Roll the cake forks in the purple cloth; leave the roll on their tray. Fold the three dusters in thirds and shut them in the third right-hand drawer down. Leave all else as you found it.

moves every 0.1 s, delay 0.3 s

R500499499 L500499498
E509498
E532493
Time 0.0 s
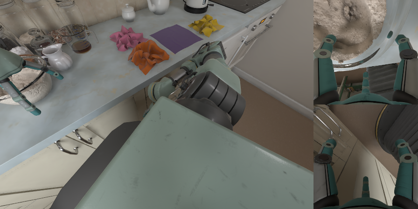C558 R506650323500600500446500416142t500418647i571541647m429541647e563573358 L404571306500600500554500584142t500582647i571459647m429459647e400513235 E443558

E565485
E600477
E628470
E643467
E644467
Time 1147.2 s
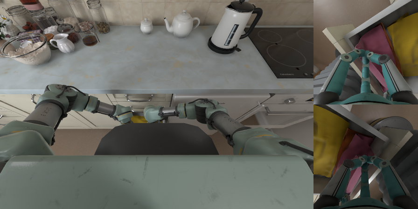C560 R501697306509598482499482402000t500498647i502507646m491501645e556607302 L452697305488598482497518598000t500503647i507496647m493496646e413588306 E500560

hold
hold
hold
R502497501502500500500 L500498500501500501500
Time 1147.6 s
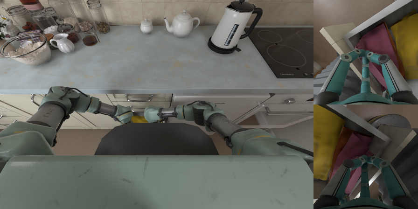C560 R501699305509597479499479402000t500498647i502507646m491501645e555608301 L452699304488597479497521598000t500503647i507496647m493496646e413589305 E500560

R502494503503500500500 L500495501502500501500
R502489507506500500500 L500491503503500501500e500492504
R501486509507500500500 L500489504504501500500
R501484511509499500500 L500487505505501500500
R501484511509499499500 L499488505505501500500
R502484511509499499500 L499487506506501501500
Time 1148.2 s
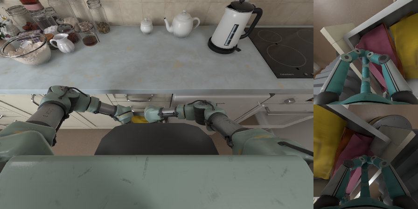C560 R501698307509598483499483401000t500498647i502507646m491501645e557606302 L452697305488598481497518598000t500503647i507496647m493496646e413587306 E500560

R501484511508500500500 L499487506506501501500
R502483512508500500500 L500487506506501501500
R501484512508500500500 L499488506505501501500
R502484512508499500500 L499488506505501501500
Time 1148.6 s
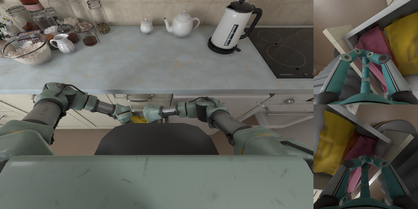C560 R501692312509599495500495400000t500498647i502507646m491501645e559603305 L452693308488599489498511599000t500503647i507496647m493496646e411584307 E500560

R502484513508499500500 L499488506505501501500
R502484513508499500500 L499488506505501500500
R502484513508500500500 L500488507505501500500
R502485513508500500500 L499488507505501501500
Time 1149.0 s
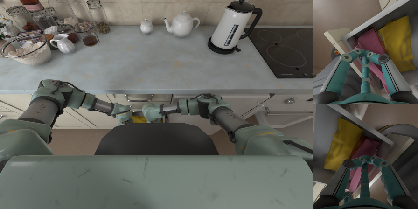C560 R501686316508600504501504400000t500498647i502507646m491501645e560601307 L452689311488599495499505600000t500503647i507497647m493496646e409582308 E500560

R502485512508500500500 L499488506505501501500
R503485513507499499500 L499489506505501501500
R503485514507499499500 L499489506505501501500
R502486515507500499500 L499489507506501501500
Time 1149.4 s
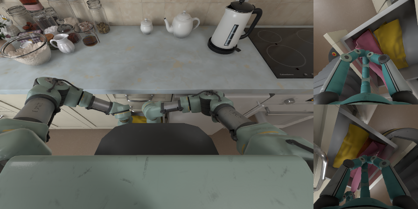C560 R501682321508599513501513401000t500498647i502507646m491501645e562598309 L452685314488599501499498600000t500503647i507497647m493496646e408579308 E500560

R502487515507500500500 L499489507506500501500
R502487515507500500500 L499489507505500501500
R502490514506500500500 L499490508505501501500e501492504
R502499511505500500500 L499490508505501501500
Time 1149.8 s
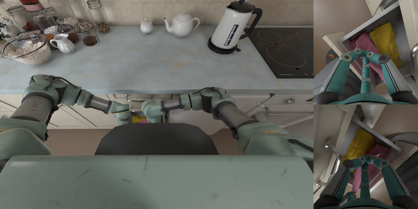C560 R501677325509598520502520402000t500498647i502507646m491501645e562595311 L453681316488599507500493600000t500503647i507497647m493497646e407577309 E500560

R503509508504500500500 L499492508505501501500
R503517503 L499496506504501501500
R502518501 L499500504503501501500
R501516499 L499504501
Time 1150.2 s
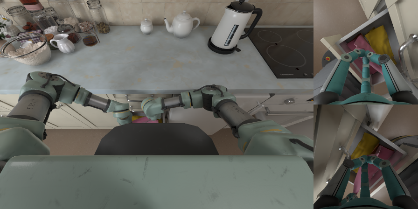C560 R501676330508596527503527404000t500498647i502507646m491501645e562595311 L453677320488598514501486599000t500503647i507496647m493497646e407574310 E500560

R501512499 L499506499
R502508498
R502503499
hold
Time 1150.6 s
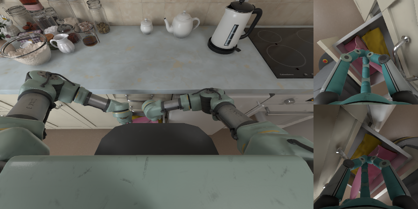C560 R501682331508596528503527404000t500498647i502507646m491501645e561598309 L453678322488598517501483599000t500503647i507496647m493497646e407575309 E500560

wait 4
R502501497 L499502496499500501500
R502502494498500499500 L499504494498500501500
R502504489496500499500 L499506491497500501500
R502505486495500499500 L498508489496500501500
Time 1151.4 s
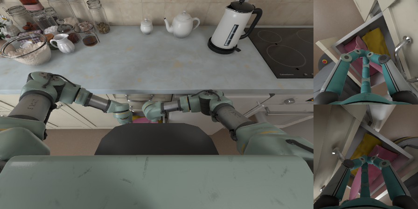C560 R501683331508596528503528404000t500498647i502507646m491501645e561598309 L453679322488598517501483599000t500503647i507496647m493497646e407575309 E500560

R502507484494501500500 L498509488495499501500
R502507483494501500500 L499510487494499501500
R502508483493501500500 L499510487494499500500
R503508483493501500500 L500510488494500500500
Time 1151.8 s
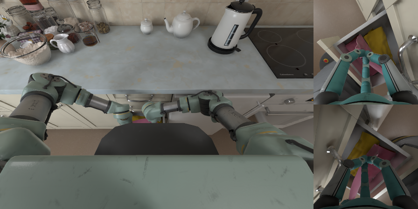C560 R501684327509597524503524403000t500498647i502507646m491501645e560599308 L453681319488598514501486599000t500503647i507496647m493497646e407577309 E500560

R502508484493501500500 L499510488494500500500
R502508484493501500500 L500510488494500501500
R502509485493501500500 L499511488494499501500
R502510485492501500500 L500511488493499501500
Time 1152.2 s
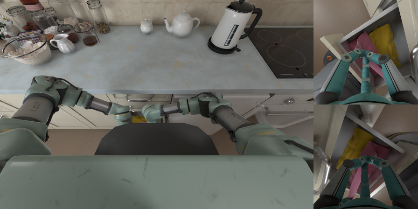C560 R501687321509599515502515401000t500498647i502507646m491501645e560601307 L452685315488599506500494600000t500503647i507496647m493497646e408579308 E500560

R502511486492501500500 L500511489493500500500
R502511486492501500500 L500511490493500500500
R501511486492501500500 L499512490492500500500
R501511486491501500500 L499512490492499501500
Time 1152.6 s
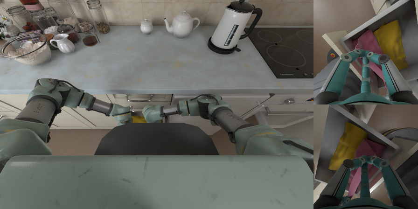C560 R501691316509599506501506400000t500498647i502507646m491501645e560603306 L453689311488599498499501600000t500503647i507496647m493497646e409582307 E500560

R501512486491501500500 L499512490492499501500e509507501
R501512486491501500500 L500512490493499501500e510507501
R501512487491501500500 L500512490493500500500
R502512487490501500500 L500512491493500500500
